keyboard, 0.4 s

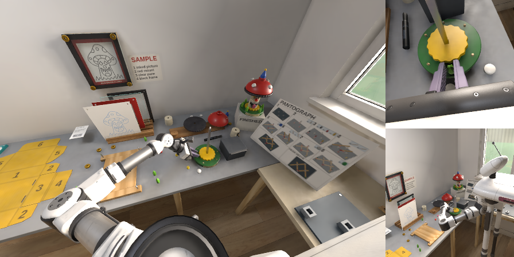R 20 605 445, 68 71 19, 27 0 -96, 16. Base. Head -16 43. Camera 1417, 0 68 74, 100 0 0

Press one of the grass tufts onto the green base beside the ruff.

> f2 x16
